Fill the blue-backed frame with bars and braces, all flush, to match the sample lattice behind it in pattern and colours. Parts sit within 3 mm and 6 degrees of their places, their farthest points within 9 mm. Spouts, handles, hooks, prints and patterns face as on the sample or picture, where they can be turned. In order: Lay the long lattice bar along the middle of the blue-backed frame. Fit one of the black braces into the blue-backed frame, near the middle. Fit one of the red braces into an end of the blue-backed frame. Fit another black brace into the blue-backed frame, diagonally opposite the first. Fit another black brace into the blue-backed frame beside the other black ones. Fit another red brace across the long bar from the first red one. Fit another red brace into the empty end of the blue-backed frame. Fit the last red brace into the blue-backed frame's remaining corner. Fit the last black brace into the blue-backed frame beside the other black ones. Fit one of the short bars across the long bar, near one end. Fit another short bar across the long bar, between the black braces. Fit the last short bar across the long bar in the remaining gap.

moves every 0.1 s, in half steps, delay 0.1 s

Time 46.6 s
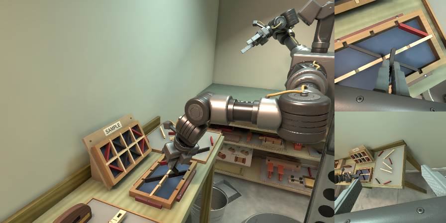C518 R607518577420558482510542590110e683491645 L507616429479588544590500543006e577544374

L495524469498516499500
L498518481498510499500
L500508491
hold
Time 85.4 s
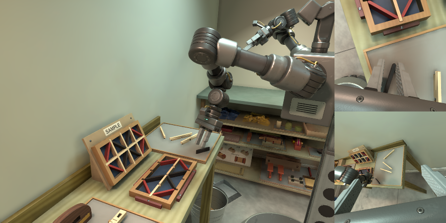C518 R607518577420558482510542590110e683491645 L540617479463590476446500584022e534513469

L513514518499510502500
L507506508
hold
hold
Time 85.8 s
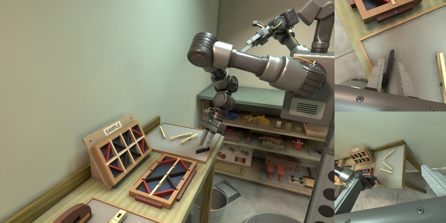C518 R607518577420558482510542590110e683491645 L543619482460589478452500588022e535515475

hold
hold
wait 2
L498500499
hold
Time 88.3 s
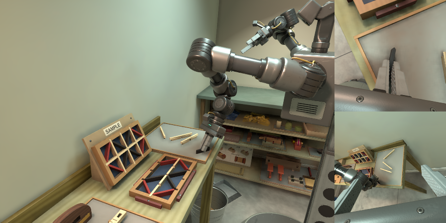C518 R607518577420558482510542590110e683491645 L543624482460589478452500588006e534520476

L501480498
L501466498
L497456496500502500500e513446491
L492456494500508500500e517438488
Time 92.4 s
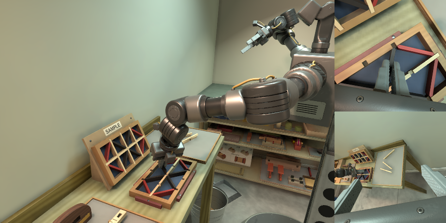C518 R607518577420558482509542590110e683491645 L499622445483589543594500535006e561539386

L501530498
L501530498
hold
hold
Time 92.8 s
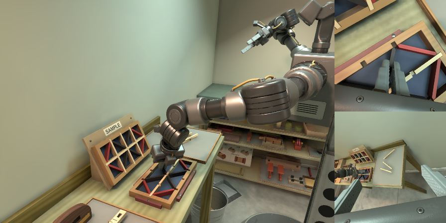C518 R607518577420558482509542590110e683491645 L499625445483588544594500535006e561540386

hold
L499508497
L499502497496500498516
hold
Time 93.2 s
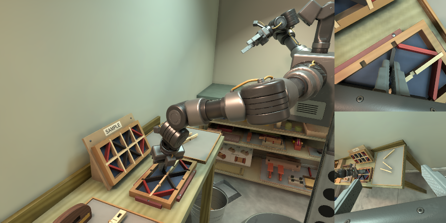C518 R607518577420558482510542590110e683491645 L499625445484589543594500535006e560540386

hold
L500502500500500500500
hold
L502498501
hold
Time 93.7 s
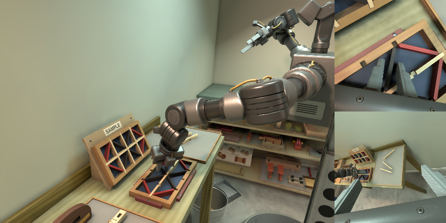C518 R607518577420558482510542590110e683491645 L499625445484589543594500535022e560540387

L500492500
L500482500
L501468503
L500458509
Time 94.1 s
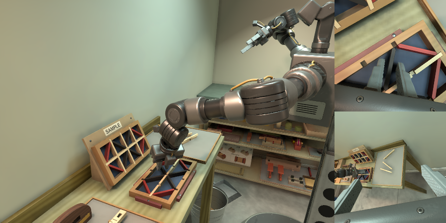C518 R607518577420558482510542590110e683491645 L499623445484589543594500535022e561539386

L499458524500502500500
L499468542
L499484564500504500500
L497494583502504501500
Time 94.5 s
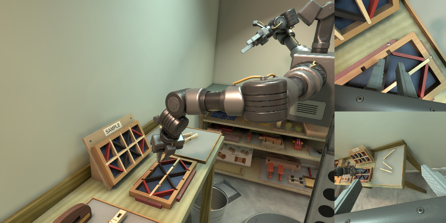C518 R607518577420558482510542590110e683491645 L499615451484589543594500534022e558537388

L497498597503506499500
L497498604503506499500e451482558
L498498606502506501500e451482563
L497498610502506501500e450486569
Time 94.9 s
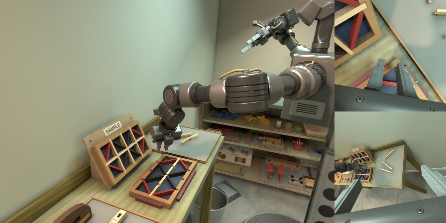C518 R607518577420558482510542590110e683491645 L498615471486588545595500531022e548534400

L497500608502506501500e453490573
L497500608502506501500
L498498606502506501500
L497496608504506502500
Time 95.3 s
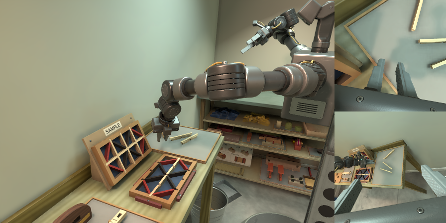C518 R607518577420558482510542590110e683490645 L498615494488588546596500526022e539532416

L498498606502506501500
L497498608502506501500
L497502604502504501500
L497506599504504502500e480498584
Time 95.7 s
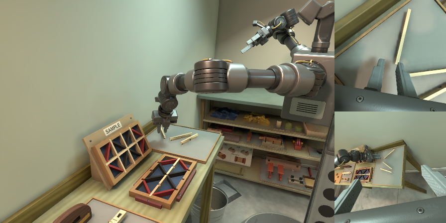C518 R607518577420558482510542590110e683490645 L497615516489587548598500522022e533533434

L499514582502504501500e486506578
L499520564502504501500e490512560
L501518543e495514542
L498512526502502501500
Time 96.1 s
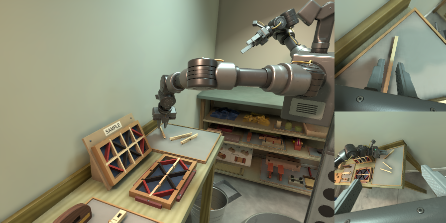C518 R607518577420558482510542590110e683491645 L497618533490587549598500519022e530534447

L499506511
hold
L500498500
hold
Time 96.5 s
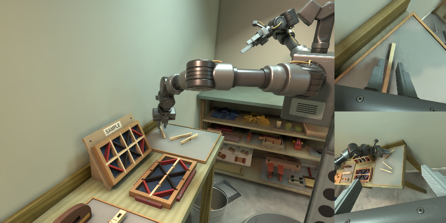C518 R607518577420558482510542590110e683491645 L497619535490586550598500519022e530535449

hold
L500504500
L502510501
L502518501
L500522500500498500500
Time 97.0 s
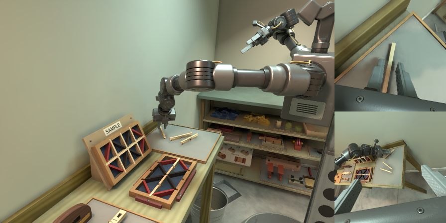C518 R607518577420558482510542590110e683491645 L497621535490586549598500519022e530536449

L500518500
L500512500
L500506500
hold
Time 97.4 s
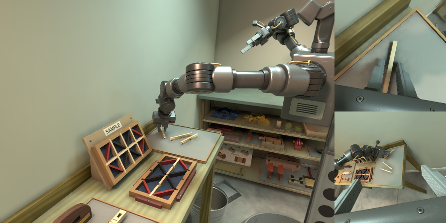C518 R607518577420558482510542590110e683491645 L497624535490586549598500520022e530538450

hold
L500500500500500500478
hold
hold
hold
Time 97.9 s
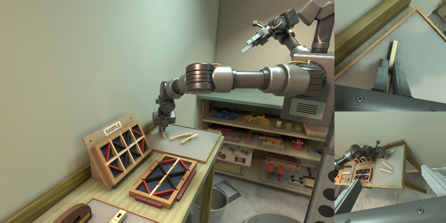C518 R607518577420558482510542590110e683491645 L497624535490586549598500520007e530538450

L502498501
L500490500
L500480500
L500464496
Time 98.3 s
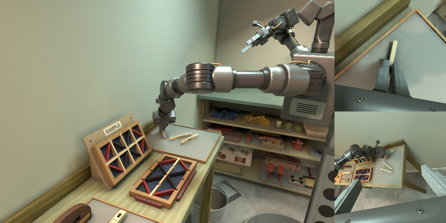C518 R607518577420558482510542590110e683491645 L497622535490586549598500520006e530537449

L502454492500498500500
L504456475498492499500
L504466457498486499500
L505482431500478500500
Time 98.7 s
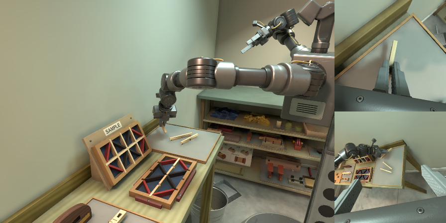C518 R607518577420558482510542590110e683491645 L497614530487587548597500525006e531532443

L508494412500472500500
L510502395500466500500
L509500388500464500500
L511502385500464500500
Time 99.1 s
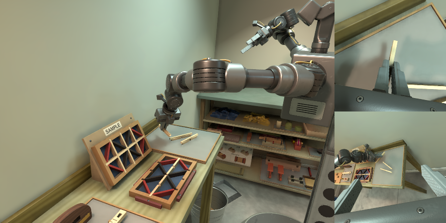C518 R607518577420558482509542590110e683491645 L499613510477587544589500546006e536533424

L511502385500464500500e539504408
L511502387500464500500e543504414
L511502383500462500500e549506415
L511504383500462500500
